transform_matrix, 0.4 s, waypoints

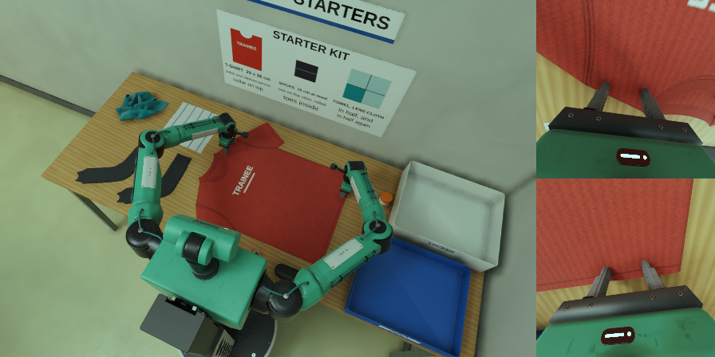R 729 -325 834, 1 1 -100, 100 1 1, 59. L 722 291 834, 0 0 -100, -100 0 0, 59. Base. Camera -118 -246 2303, 45 17 -88, 40 -92 3
right matrix: -0.010 1.000 0.005 0.729 1.000 0.010 0.011 -0.325 0.011 0.006 -1.000 0.834; gripper: 0.059
left matrix: -0.004 -1.000 0.002 0.722 -1.000 0.004 -0.002 0.291 0.002 -0.002 -1.000 0.834; gripper: 0.059
base: 0.000 0.000 0.000

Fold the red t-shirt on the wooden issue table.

right matrix: -0.011 1.000 0.013 0.729 1.000 0.011 0.011 -0.325 0.011 0.013 -1.000 0.831; gripper: 0.041
left matrix: -0.004 -1.000 0.000 0.722 -1.000 0.004 -0.002 0.291 0.002 0.000 -1.000 0.831; gripper: 0.042
